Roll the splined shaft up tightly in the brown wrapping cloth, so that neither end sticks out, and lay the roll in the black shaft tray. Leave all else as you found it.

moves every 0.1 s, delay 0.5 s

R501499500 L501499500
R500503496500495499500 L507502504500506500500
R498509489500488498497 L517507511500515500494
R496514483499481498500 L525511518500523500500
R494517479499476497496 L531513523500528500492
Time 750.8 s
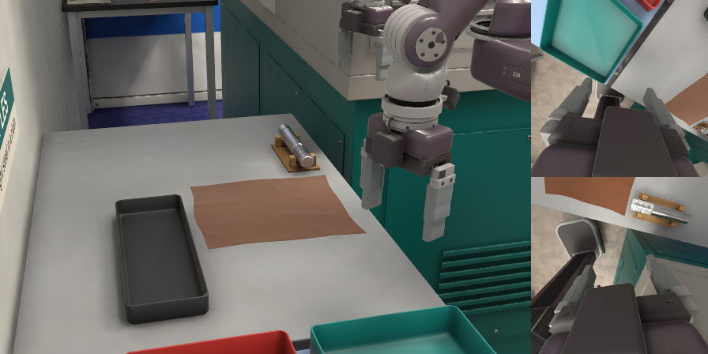C525 R550599585499600500440499580094e576480567 L545607447500600500440500580094e595503457

R494519478499474497500 L534514524500530500500
R494520477499474497496 L534515524500531500491
R494520477499473497500 L534515524500532500500
R494520478499473497496 L534515525500531500492
R493520478499474497500 L534515525500531500500
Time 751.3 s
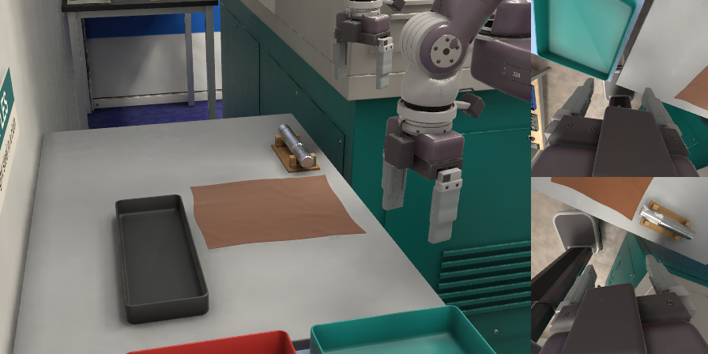C525 R548603581502600500428501570091e572482567 L550610451500600500457500590088e596501459

R493520478498474496497 L533514524501531500492
R493519478498474496500 L534515524501531499500
R493519478499474497496 L534515524500531500491
R494520478499474497500 L534515525500531500500
R494520478499473497493 L534515525500531500486
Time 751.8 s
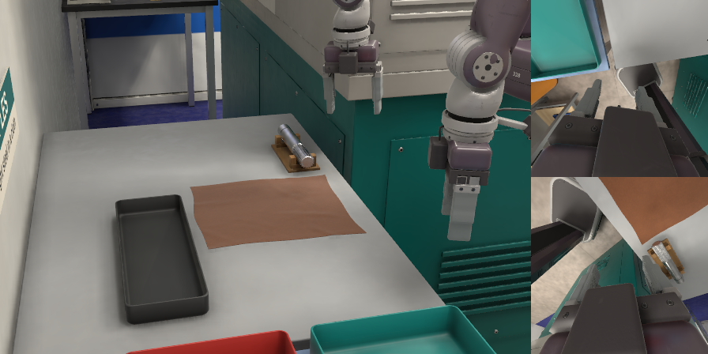C525 R543615569509600502403509524079e560490562 L569619465500600499518501598063e599498466

R493518480498475497500 L531514523500529500500
R494516482498479498500 L528512520500525500500
R496511487499486499500 L521508513500517500500
R499504494500493500500 L511503505500508500500
hold
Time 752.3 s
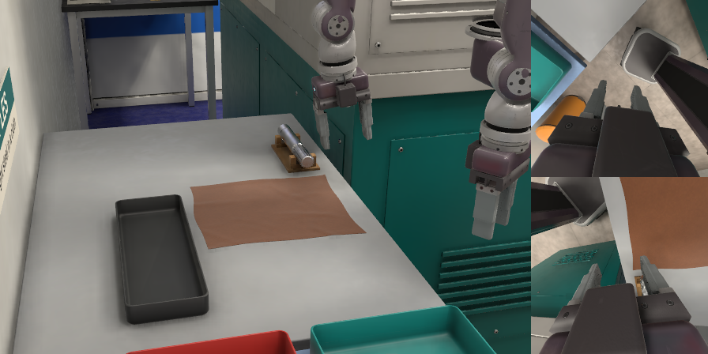C525 R539626557515599507404517477065e548501553 L587627478500600500569500573033e599501475

L501500500
hold
hold
hold
R503498500 L501498500
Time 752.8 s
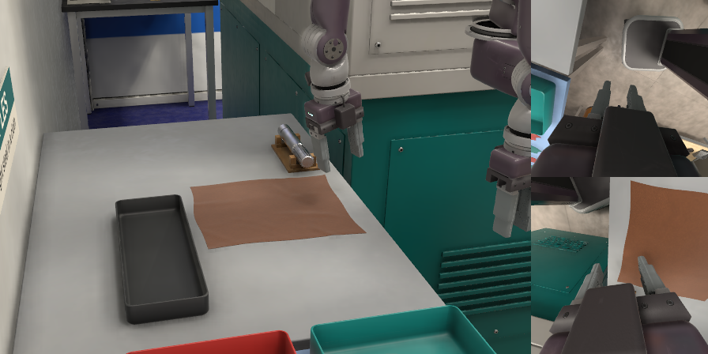C525 R536632551517598510415519451065e543508545 L596632485499600500588501547032e600505484

hold
hold
R501499500
hold
B501499499
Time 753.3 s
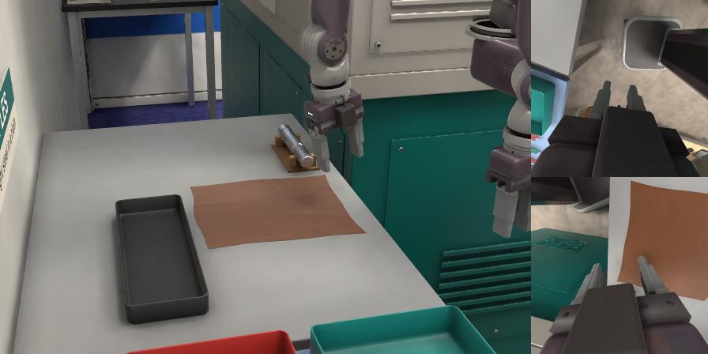C525 R536632551516598510415519451065e543508545 L596632485500600500588500547032e600505484

B506493492
B514482481
B522471469
B529461458
B534454451
B536451448
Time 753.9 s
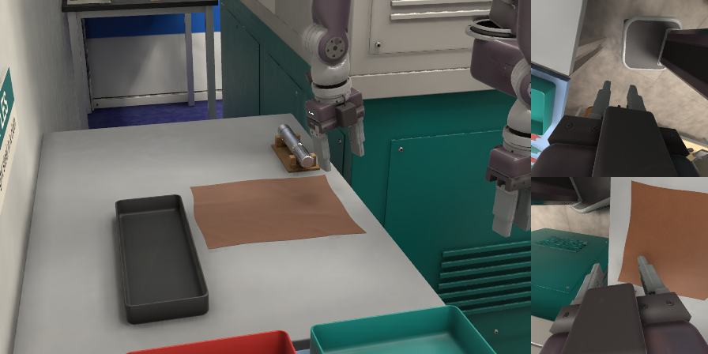C525 R537631551516598510415519452065e543507545 L596632485500600500588500547032e600505484

B535452449
B532457454
B527465462
B519475473
B510487486
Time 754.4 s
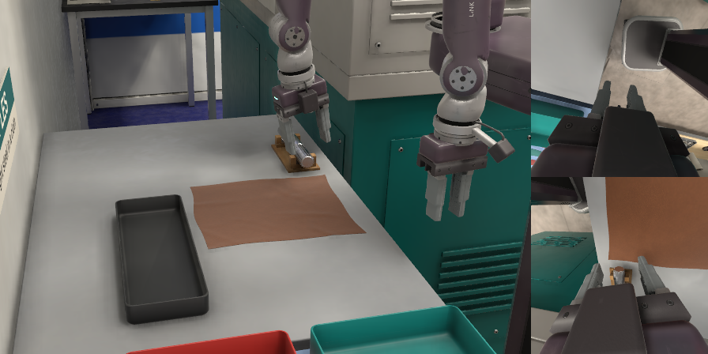C525 R520631572517598508409519464065e528507563 L570632499500600500594500535032e577505496

hold
hold
L502499498
hold
hold
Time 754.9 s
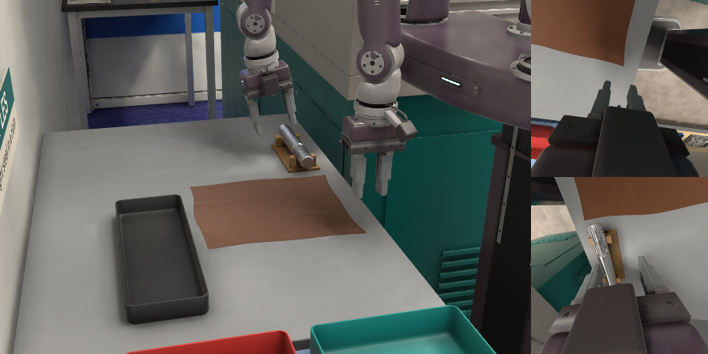C525 R506632597519598505405519477065e512507588 L545632517500600500598500521032e550505514

hold
hold
hold
R510502507501500498500
R517508515501499496500
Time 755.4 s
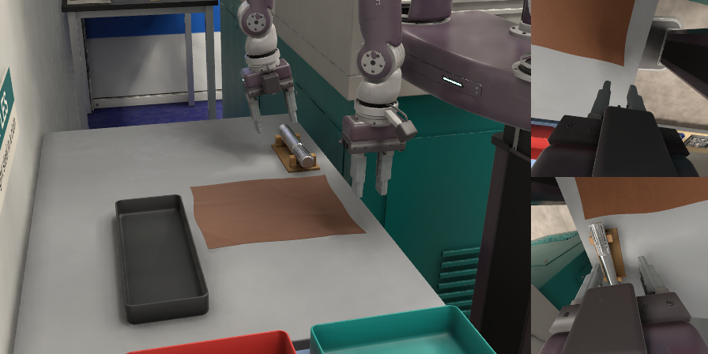C525 R507631596518598505405519477065e511507590 L546632517500600500598500521032e549505515

R521517518501499495500
R521524516501500496500
R517527510501500498500
R511526504
R507520501
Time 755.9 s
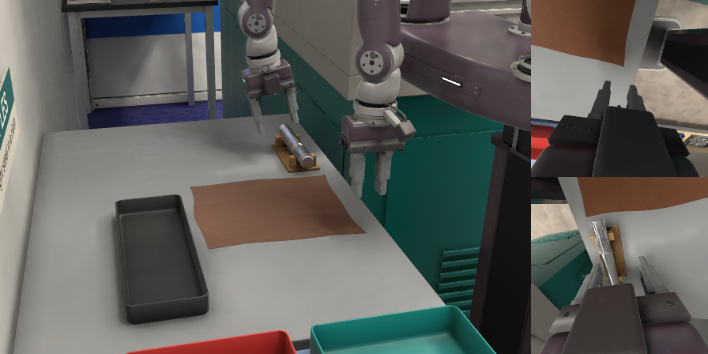C525 R508632598519598505405520477065e511508590 L546632517500600500598500521032e549505515

R505513500
hold
hold
R500499500
R501499500500500500460
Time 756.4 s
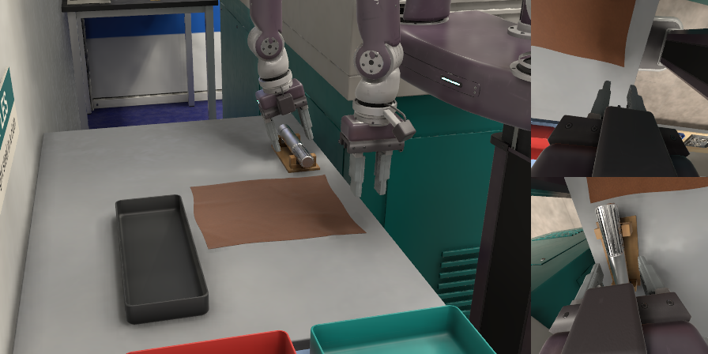C525 R517645605525597506406526476065e510520597 L546632517500600500598500521032e549505515

R501499500500500500460
R501500499500500500460
R500500499500500501490
R500500499500500501490
R500500499500500500490
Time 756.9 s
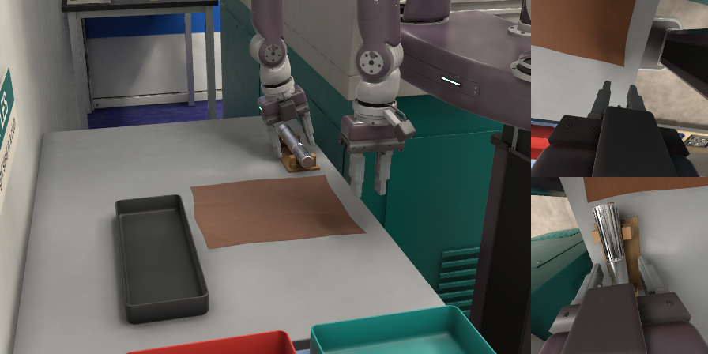C525 R517648605525597507406526476065e511523598 L546632517500600500598500521032e549505515

hold
hold
hold
hold
hold
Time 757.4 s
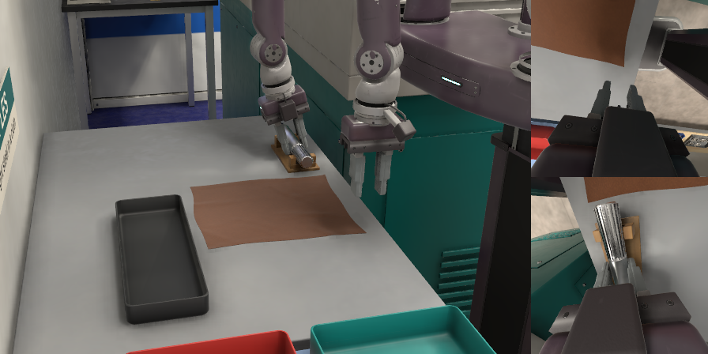C525 R518648605525597507406526477030e511523598 L546632517500600500598500521032e549505515

R500491499 L493503497
R500481499 L484507494
R500471495 L475511491
R501466488500500501500 L471513490
R501474473500500503500 L474512491500499501500
R501485458499500505500 L480509493
R502493449498500507500e499493479 L490505496e499507495
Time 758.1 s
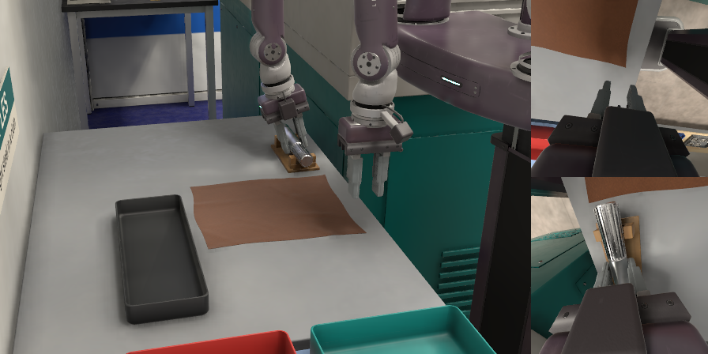C525 R518647605525597506406526477030e510523598 L545632517500600500598500521032e548505514

R501496446498501507500 L497501498
R501497445498501507500
R501497444498500507500 L501498500500500500500
R501497445498500507500
R501498446498500507500
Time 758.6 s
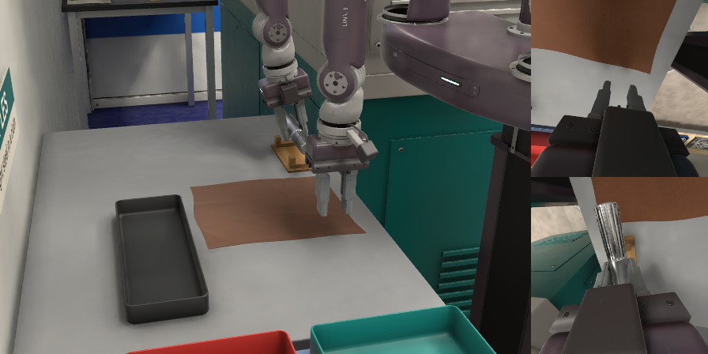C525 R517636594521598506405522477030e513511588 L531638513500600500598500522032e541512509

R501501451497501507500 L502500499
R501505458497500506500
R501510474
R501514489
R502510498
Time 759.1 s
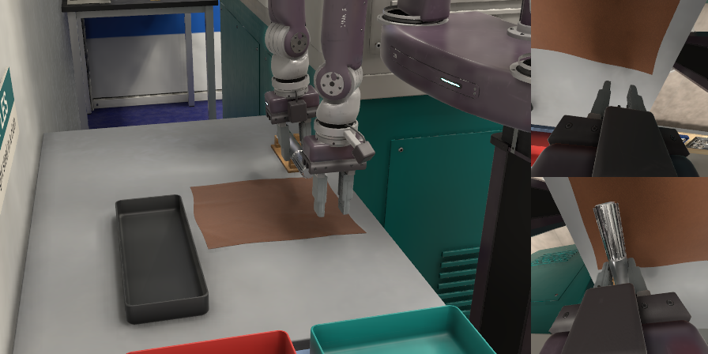C525 R516635565508600503403508477030e518509564 L530639513500600500598500522032e542512508

hold
R501496500 L501499500
hold
hold
hold
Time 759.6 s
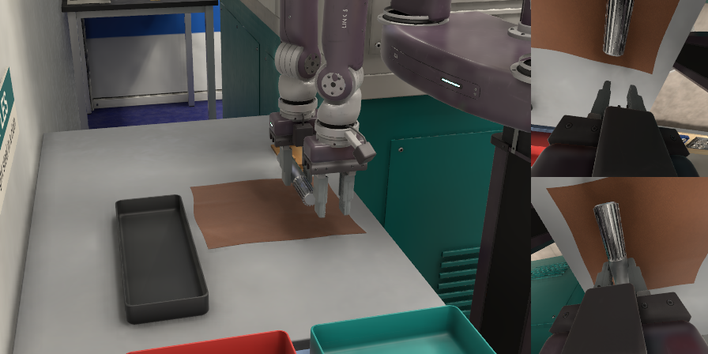C525 R516642547500600500403500477030e524514551 L530639512500600500598500522032e542513508

R499505499501501501500
R497512498
R496514497
R496512497
R498509498
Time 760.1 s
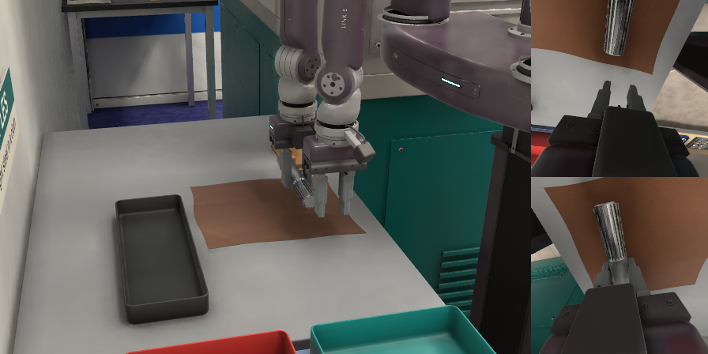C525 R516642547500600500403500477030e524516551 L530639512500600500598500522032e542513508

R500504500499501500500
R501500500
R502501500500500500514
hold
hold
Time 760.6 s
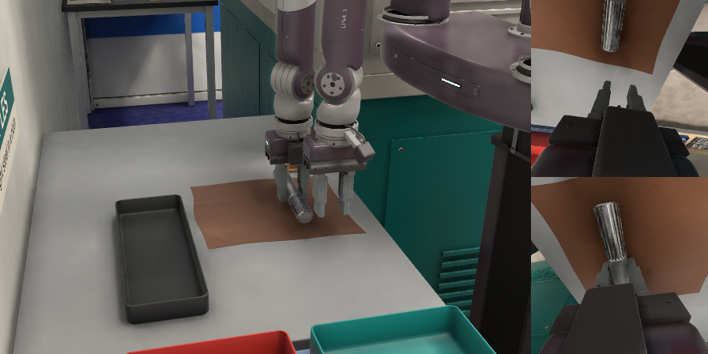C525 R513650546500600501402500478030e524523551 L530639512500600500598500522032e542513508

hold
hold
hold
R500492506
R499485513 L503499500
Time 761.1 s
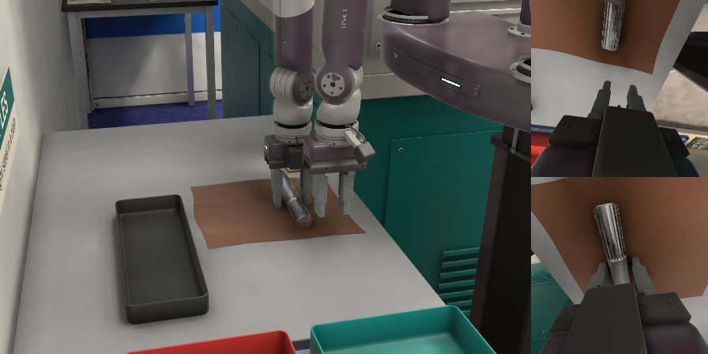C525 R513651546500600500402500479044e522525550 L530639512500600500598500522032e542513508

R501480520 L511500502
R507481526 L519502507
R518488530 L521505519
R526496529 L518506529
R519499519 L511504522
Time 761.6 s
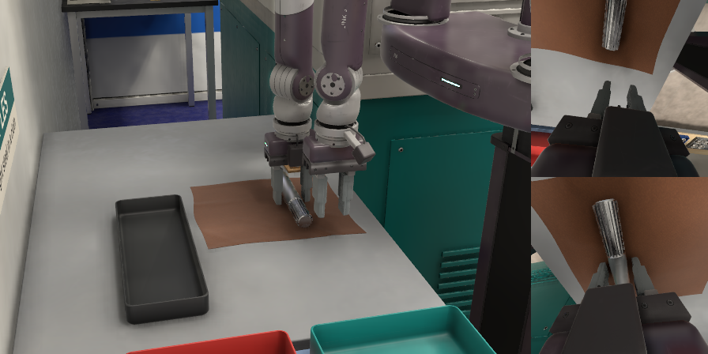C525 R513649548500600500402500479044e522524551 L530639512500600500598500522032e542513508

Le512503503
R501500500 L500500500
R505501501500500500493e498501501 L498502506
R516504512 L498505523
R521509520501500500493 L498511532500501500500
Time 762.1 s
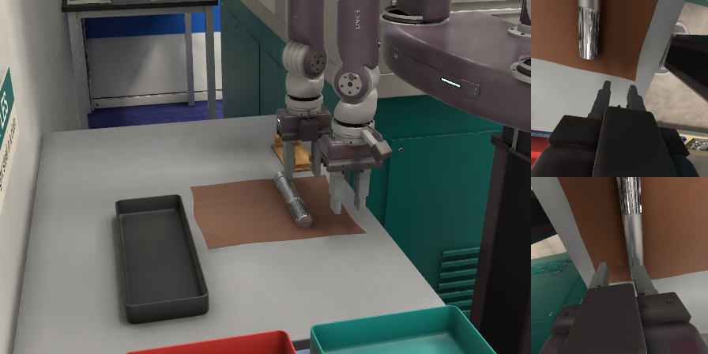C525 R520644562500600500402500479044e528517563 L538641521500600500598500522032e545514516

R515516515501500501500 L499518525
R507520506 L499521512
R502516500 L498518503
R501510498 L499513499
R501507499 L501509499
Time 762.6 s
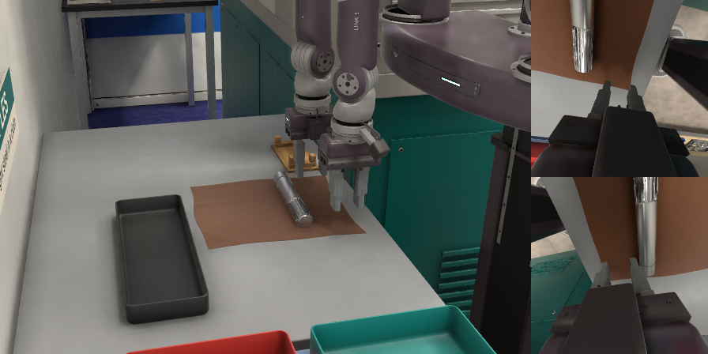C525 R525645566500600499402500479032e531518567 L538643527500600500598500522032e546516521

R501506500 L501506500
Re468509495 Le513506492
L500502500
R499500500 L500500500
hold
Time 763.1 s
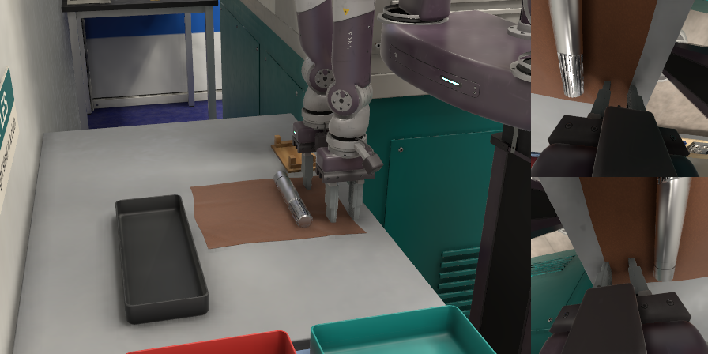C525 R527653568500600500402500479032e528526568 L537652532500600500598500521032e545525527

R499500500
R500500500
hold
R502500499500500500497
R501500499500500500490
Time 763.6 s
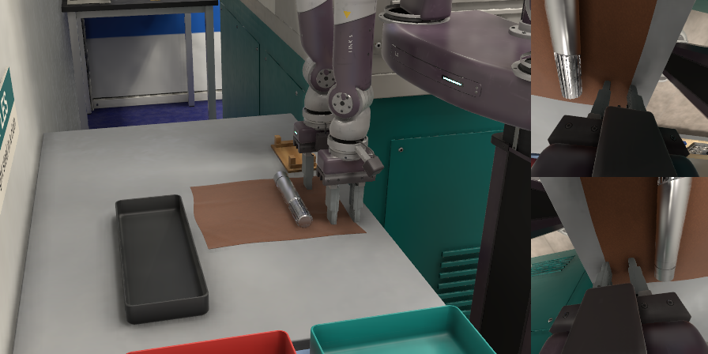C525 R527653568499600500402500479032e527526568 L538653532500600500598500521032e545527527

hold
R501500500500500500509
hold
hold
hold
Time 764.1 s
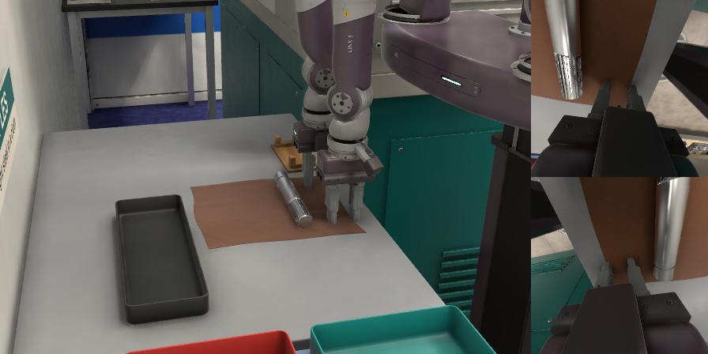C525 R527653568500600500402500479023e527526568 L538653532500600500598500521032e545527527

R499501499 L499501499
R498502499500500500492e494503498 L498503499500500500490
R497503499e492503498 L497503499500500500490
R497503499500500500494e494503498 L496503498500500500490
R496503498e495503498 L496503498500500500496
R496503498500500500493e494503498 L497503498500500501490
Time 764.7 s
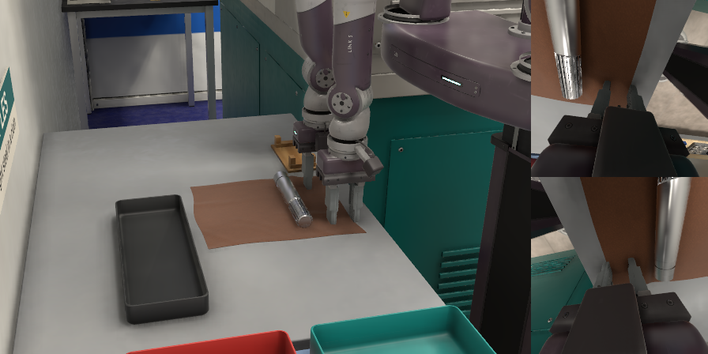C525 R527653568500600500402500479031e527526568 L538653532500600500598500521032e545527527

R495503499 L497503498
R495502499500500500496 L497503498500500500495
R496503499 L496503498
R497503499 L497503498500500500495
R500500500 L501500500
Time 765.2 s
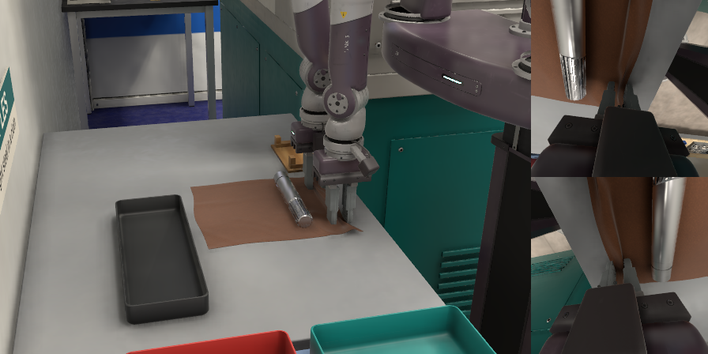C525 R526653568500600500402500479012e525526568 L536653532500600500598500521013e544527526

hold
hold
L501500499
hold
R499498499 L500498499
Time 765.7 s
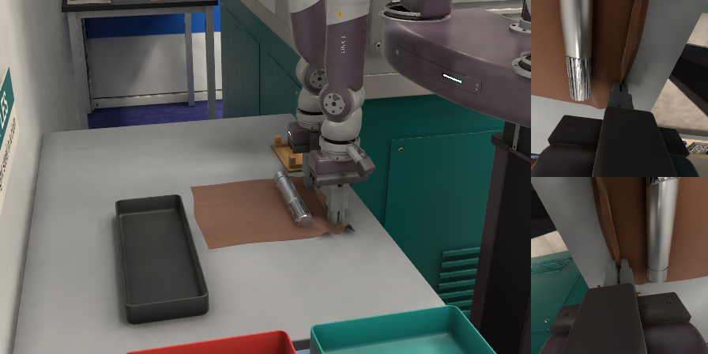C525 R525653568500600500402500479008e524526568 L534653532500600500598500521002e542527526

R494492498e496493498 L495492498e501499499
R489486496 L489486497
R484481495 L484481495
R482481495 L483481494
R478485495e491487498 L480485495e499492494
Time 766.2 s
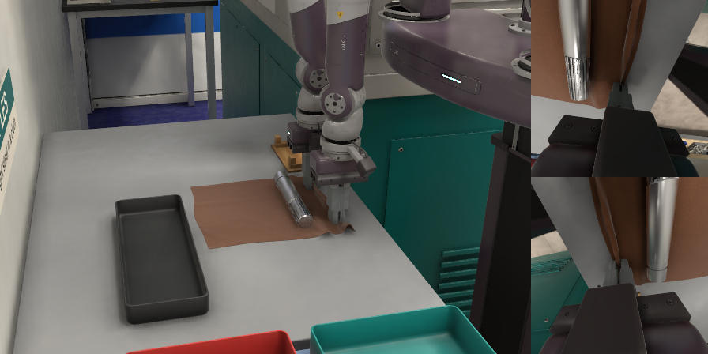C525 R524653568500600500402500479008e524526568 L535653532500600500598500521002e543527526

R478491494 L479491495
R479497495 L479496495
R482501495e487502497 L482500495e497502495
R488501496 L487501496
R491500497 L491501497
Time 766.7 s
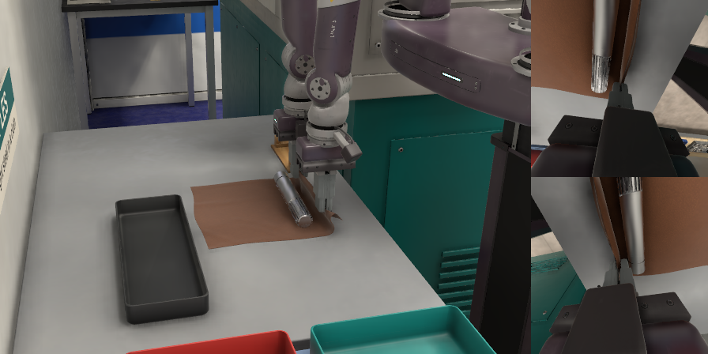C525 R518646566500600500402500479008e523519567 L528646530500600500598500521002e542521522

R491500498 L492500497
R489501497500500500513 L490500497500500500519
R486502496 L486502496
R485504496500500500508 L485505495500500500508
R486508496 L485508496
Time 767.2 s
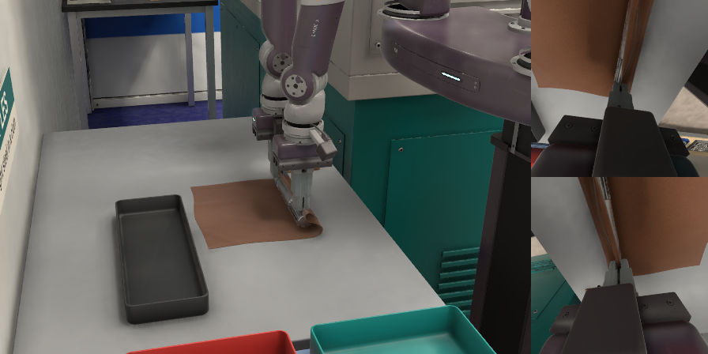C525 R508644564500600500402500479008e517518565 L518644528501600500598499521002e539521518

R488507497 L488507497
R494494498 L494498497
R501483499 L503487499
R517481501 L516483505
R532486504500500501496 L531486509500500501496
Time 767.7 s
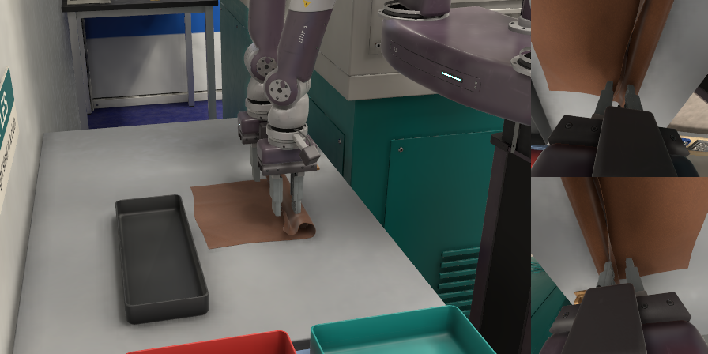C525 R500646563501600500402501479024e515520565 L511646527501600500598499521024e536524516

R542493506 L542493511
R545498506500500500493 L544498512500500500493
R539500505 L538501511
R529500504 L528501508
R516500502 L515500503
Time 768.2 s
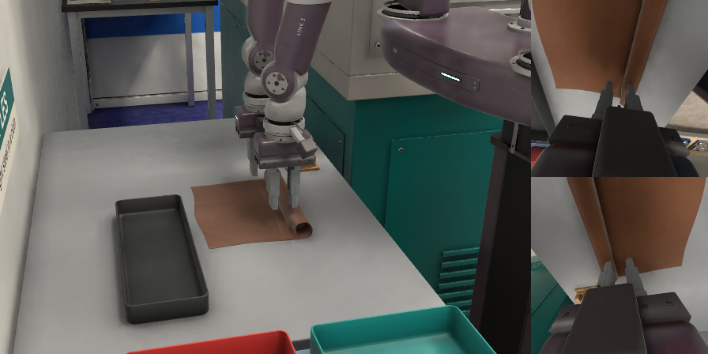C525 R501642562500600500402500479023e515517565 L512642527501600500598499521024e537522515

L506500500
hold
hold
L501499500
hold
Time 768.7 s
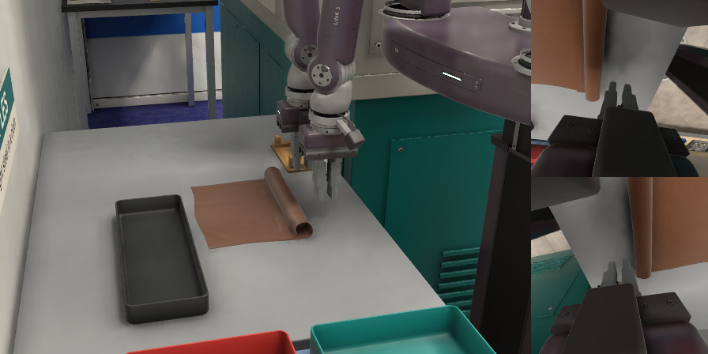C525 R520641565500600500402500479013e521514565 L530641533500600500598500521013e544517523

L502499500
hold
hold
R500501499 L501501500
R496509498 L496509498
R491518497 L490518497
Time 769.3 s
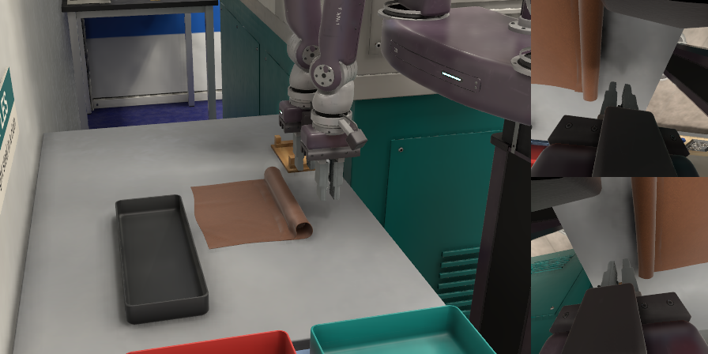C525 R520641565500600500402500479013e521514565 L530641533500600500598500521013e545517523

R488523497 L487524496
R486521496500500500500 L486522496
R485507496 L484507495
R483492495 L482492495
R479486494 L480486495
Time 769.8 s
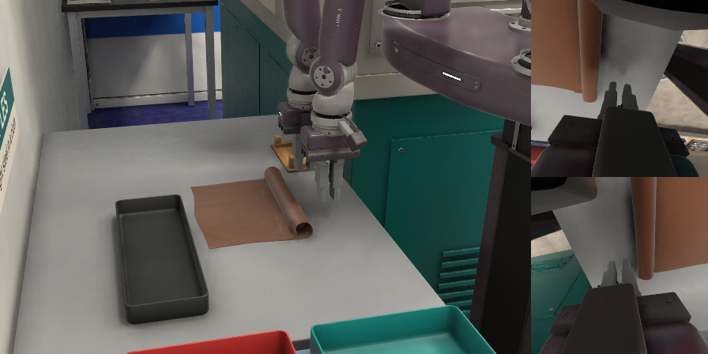C525 R520643565500600500402500479013e521516565 L530643533500600500598500521013e544518523

R478489494 L478489494
R475494494 L475493494
R474498494 L474497494
R475500494 L475500494
R475501494 L475501494
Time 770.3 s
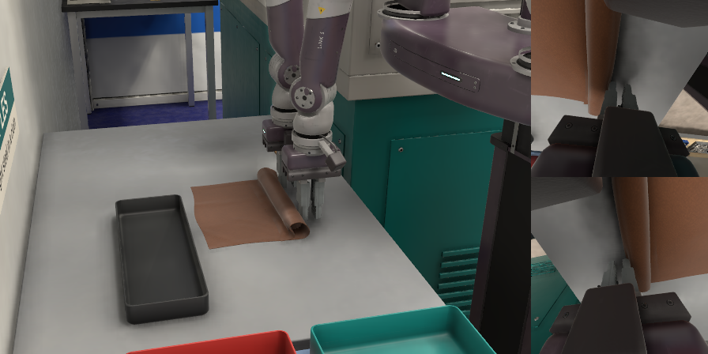C525 R511649563500600500402500479013e517522564 L521649531501600500598499521013e540525521

R476502494 L476502494
R479503495 L479501494
R489496498 L489495496
R501489501 L501488500
R517487504 L518486504
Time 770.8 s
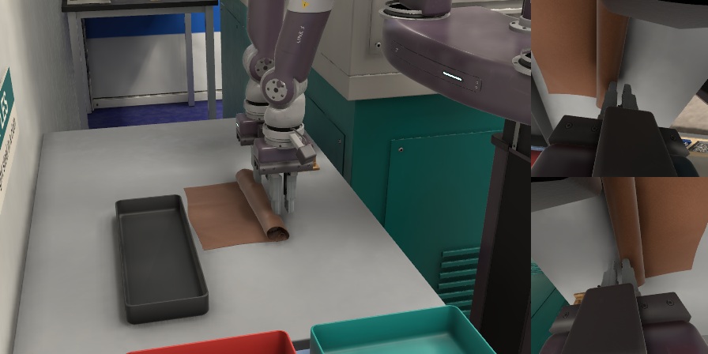C525 R499646560500600500402500479012e513521563 L509646528501600500598499521013e536526516

R531491506 L531491507
R532496506 L532496506
R524498504 L525499505
R512500502 L513500502
R505500500
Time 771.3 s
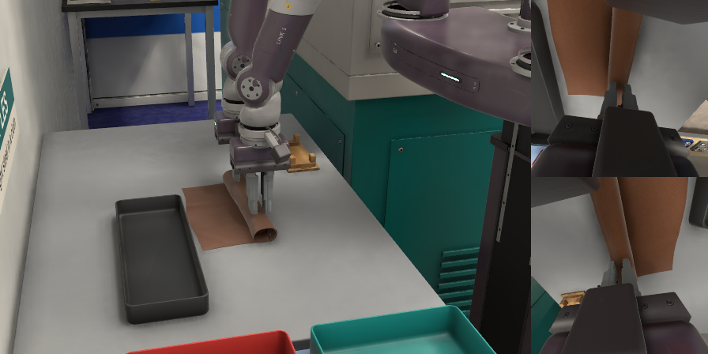C525 R490643559500600500402500479013e512520563 L500644526501600500598499521013e534526513

hold
hold
hold
R501499500 L502499500
R499505500 L500505499
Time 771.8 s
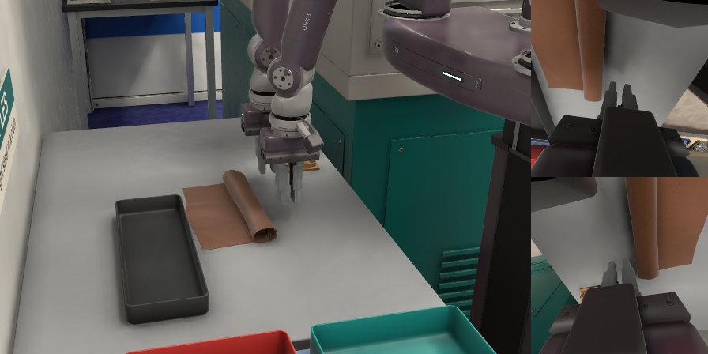C525 R502641561500600500402500479013e516516564 L513641529500600500598500521013e538520517

R496515499 L496515498
R492522497 L492522498
R489523497 L489523497
R488514496 L487514496
R485498496 L485498496
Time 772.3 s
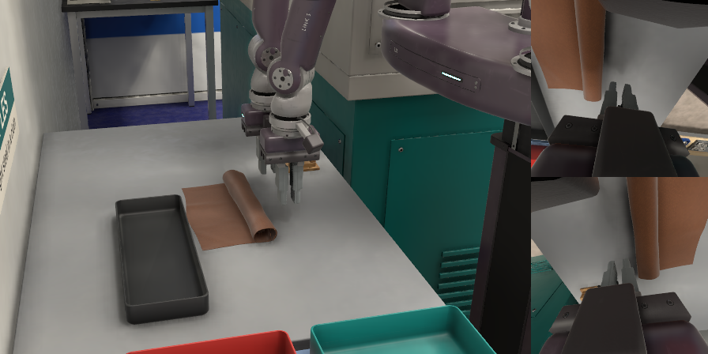C525 R502641561500600500402500479013e516516564 L513641529500600500598500521013e538520517

R483487495 L483488496
R482487495 L482487495
R486490496 L487487495
R493489498 L494483496
R501487497 L506479490
